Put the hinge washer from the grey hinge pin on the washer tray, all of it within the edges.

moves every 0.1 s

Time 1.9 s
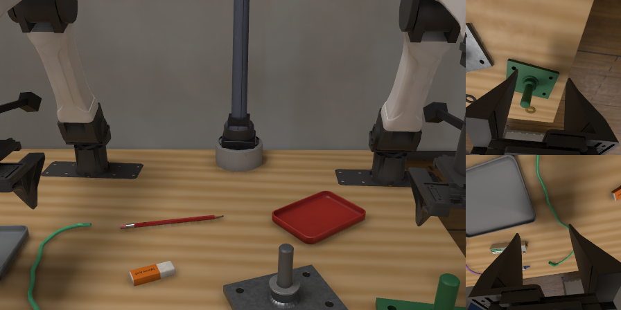C525 R424586393501600502600499493075 L571588382499600501600501493075

hold
L495497499499502500500
L486493498498506501500
L471489496496510501500
L452485494494514502500
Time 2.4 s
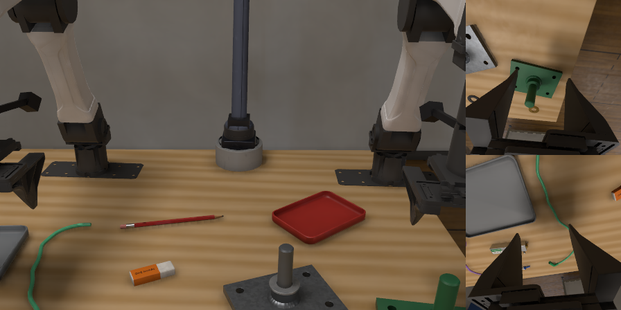C525 R424586393501600502600499493075 L567587382499600500599501489075

L435485492492518502500
L425490491492519502500
L421496491493518502500
L421502490494517502500
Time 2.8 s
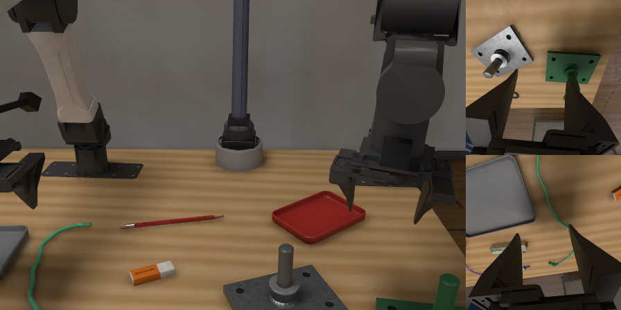C525 R424586393501600502600499493075 L545583380495599491595502467075

L427505490495516502500
L433505490494515502500
L446503492494514501500
L459503493494513501500
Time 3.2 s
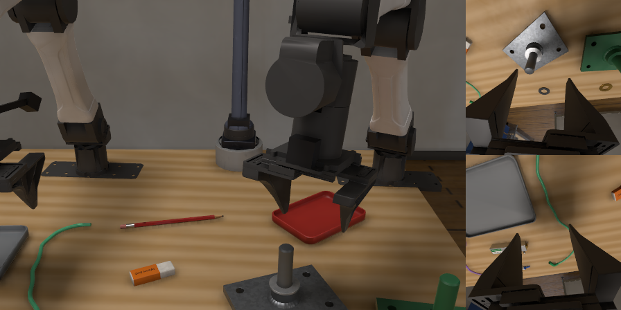C525 R424586393501600502600499493075 L525583378490599486588502452075

L474503494495510500500
L486503494
hold
hold
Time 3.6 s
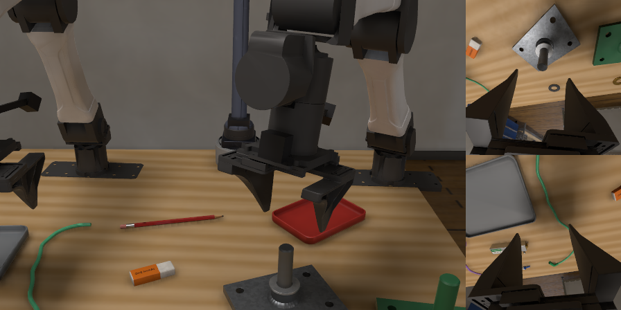C525 R424586393501600502600499493075 L520583378489598485585501447075

L498505493498502499481
L497512493
L495520492
L494533492
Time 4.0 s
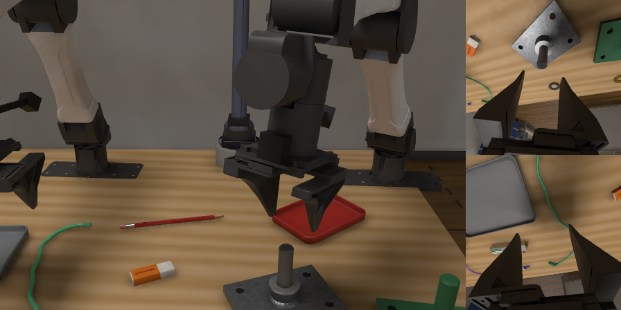C525 R424586393501600502600499493075 L519584377488598483584501446056

L494546494500501498500
L495550494499501498500
L494547494498501498500
L493538492
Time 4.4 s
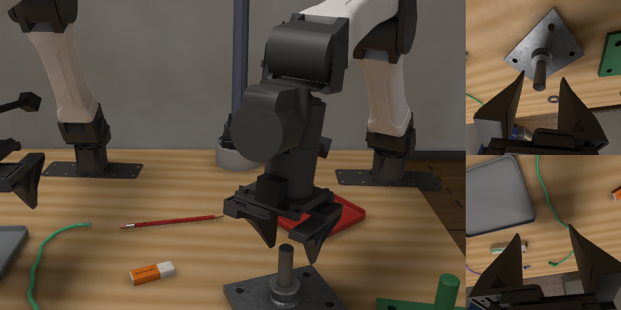C525 R424586393501600502600499493075 L520596377491599486584500446056

L493529492
L494521492
hold
hold
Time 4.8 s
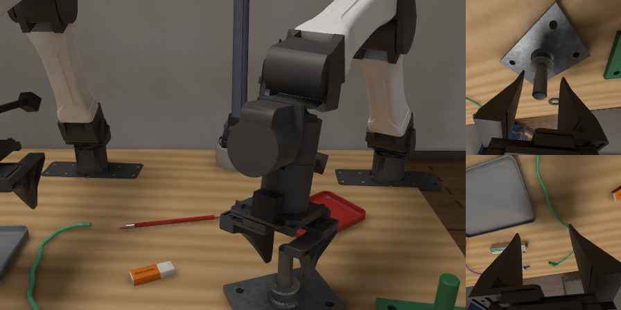C525 R424586393501600502600499493075 L518600376490598482584499446056

hold
L498516500
L498520502500501499500
L498524503
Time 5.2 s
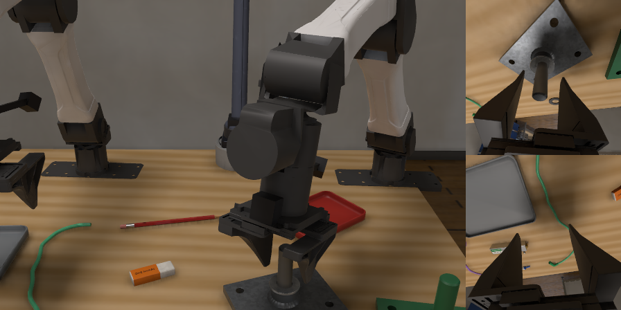C525 R424586393501600502600499493075 L518601375489598482584499446056

L497525503
L496520501499501500500
L495516498
hold
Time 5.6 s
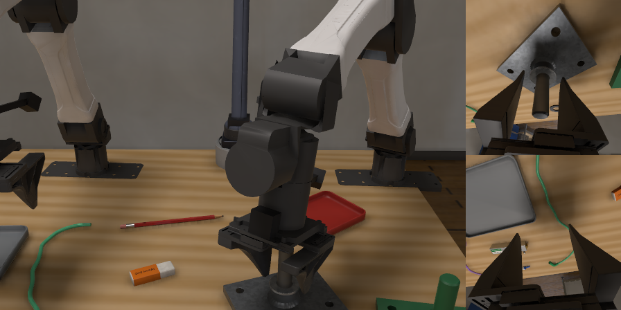C525 R424586393501600502600499493075 L518606376489598482584499445056

hold
hold
L498507501500501500460
L499507502500501499460
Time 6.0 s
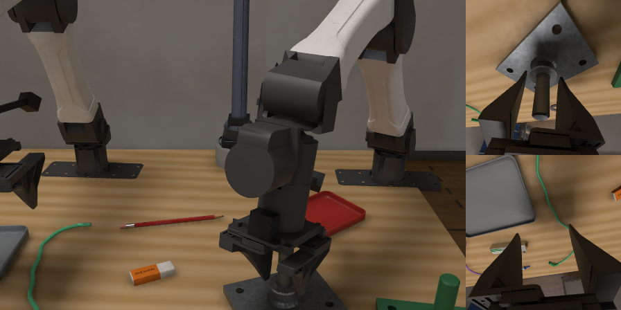C525 R424586393501600502600499493075 L517606375488598481584499445050

L499507502501501499460
L499507502501501499490
L499507502501501499490
L499507502501501499490
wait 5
L500498502
L500488502
L500475502
L499461501
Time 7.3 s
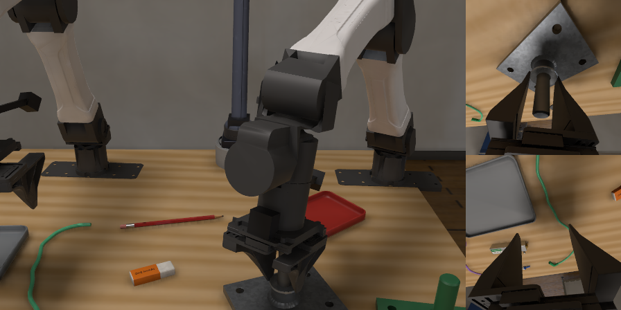C525 R424586393501600502600499493075 L517605375489598481584499445039

L499451502
L501449504
L504452512
L509460524
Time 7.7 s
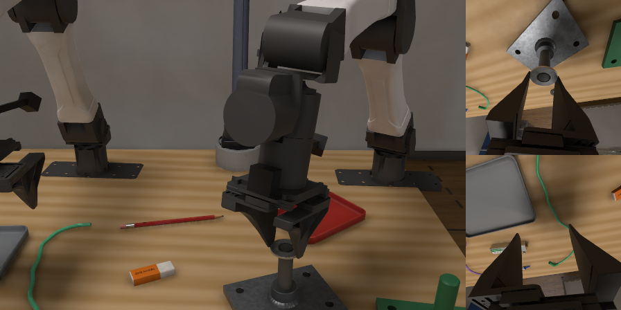C525 R424586393501600502600499493075 L517591375488597481584499445039

L517473544
L525482563
L529494575
L528505573
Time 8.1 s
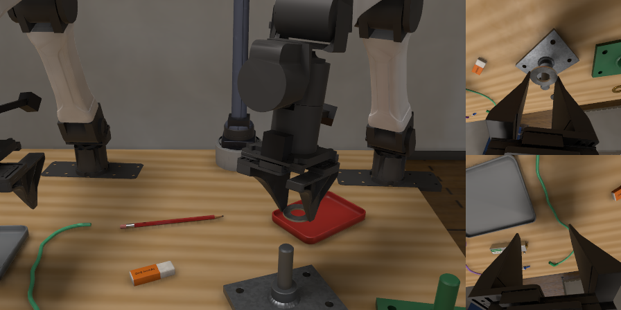C525 R424586393501600502600499493075 L524586391490598485583499444039

L525516566
L523524561
L521527557
L519527554
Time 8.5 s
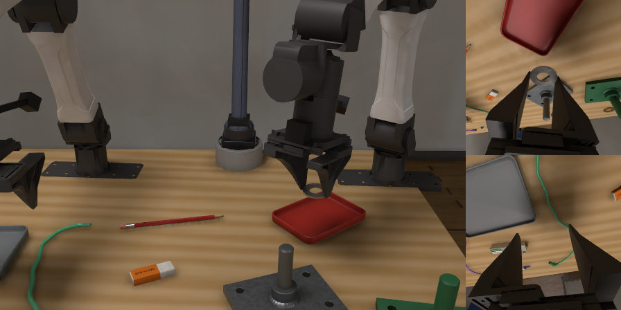C525 R424586393501600502600499493075 L534593414492599487582499443039

L515527545
L510528533
L504527518
L499524507495497503500
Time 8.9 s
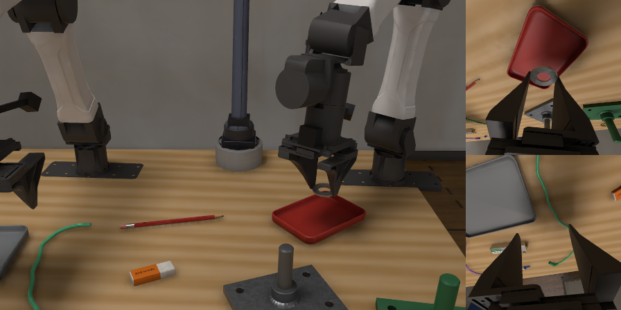C525 R424586393501600502600499493075 L539601428491599486582499443039

L496516499
hold
L494502494
hold
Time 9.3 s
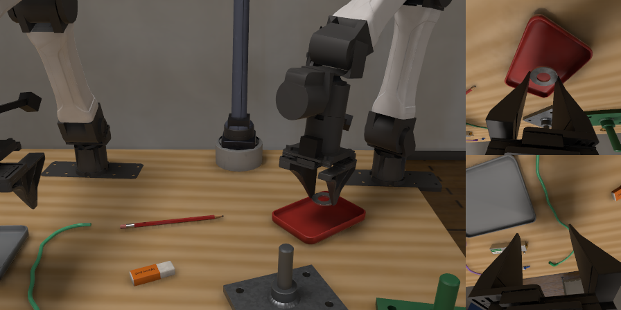C525 R424586393501600502600499493075 L539605429491598484583499444039

L497501497
L498507498
L499514499499499500500
L499520500500499499500
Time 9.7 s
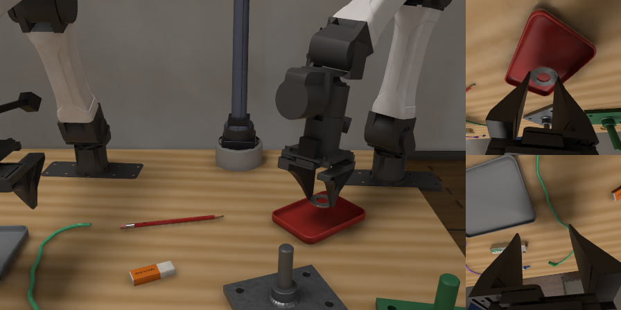C525 R424586393501600502600499493075 L538606428489598483583499444039

L499524500501499498500
L498523499502500497500
L498519499
hold
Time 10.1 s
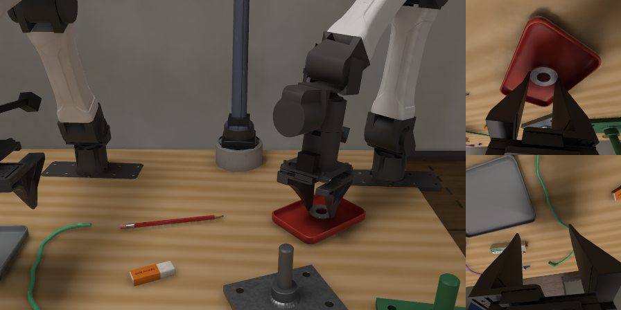C525 R424586393501600502600499493075 L539612428492599485583499444039

hold
hold
L500505500
L501505501500500499510
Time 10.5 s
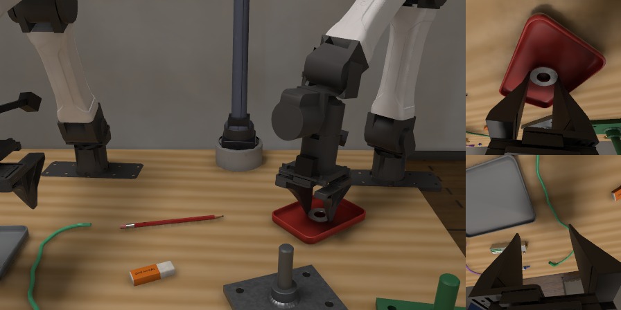C525 R424586393501600502600499493075 L538613428491598485583499444039

L501505501500500499509
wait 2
L501503501
L501497501
L501487501
L501472501
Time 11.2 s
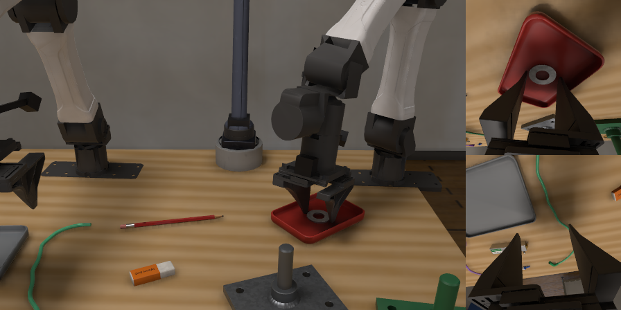C525 R424586393501600502600499493075 L538613427491598485583499444048

L500456501500500499527
L498445500
L500445501
L504455505
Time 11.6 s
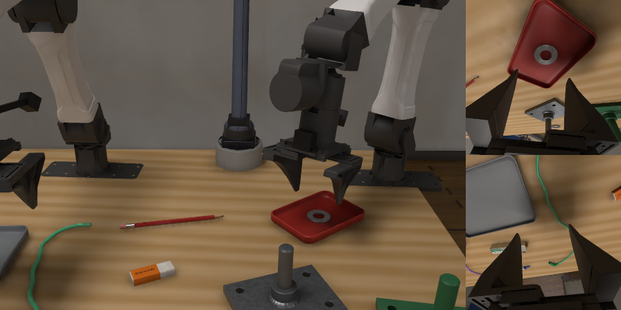C525 R424586393501600502600499493075 L536600426489598483583499444075

L508467508
L509479509
hold
hold
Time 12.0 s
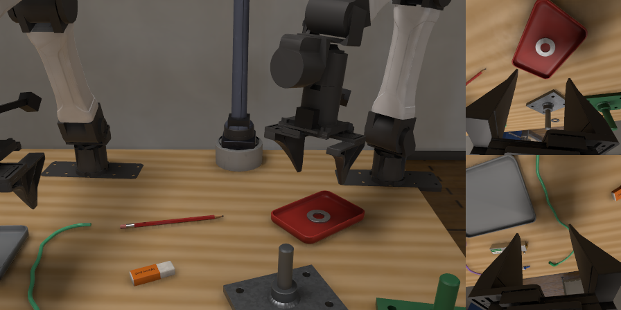C525 R424586393501600502600499493075 L538593427492598485583499444075

hold
hold
hold
hold
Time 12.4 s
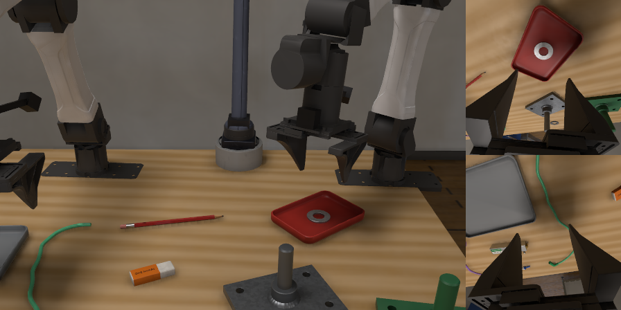C525 R424586393501600502600499493075 L539593428493599486583498444075

hold
hold
hold
hold
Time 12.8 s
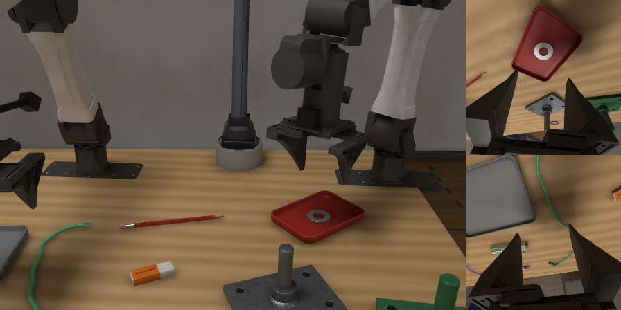C525 R424586393501600502600499493075 L539593428493599486583498444075

hold
hold
hold
hold
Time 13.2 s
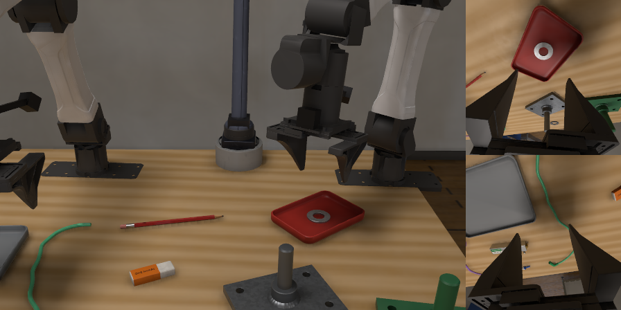C525 R424586393501600502600499493075 L539593428493599486583498444075

done
